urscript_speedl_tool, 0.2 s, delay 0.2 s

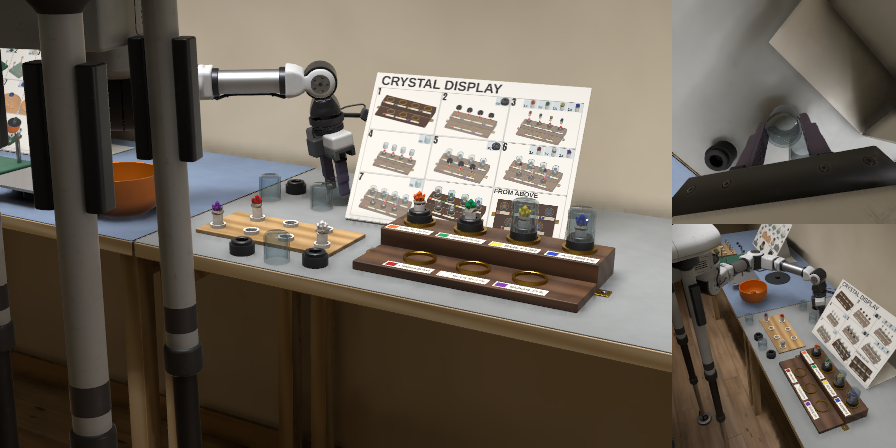R 5 520 1947, 15 98 9, 51 0 -86, 43. Base. Camera 1355, 0 29 96, 100 0 0

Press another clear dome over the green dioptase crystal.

speedl(in_tool([0.022, 0.000, -0.121, 0.00, 0.00, -0.02]), a=5)
rq_move(178)
set_base([0.000, 0.000, 0.00])
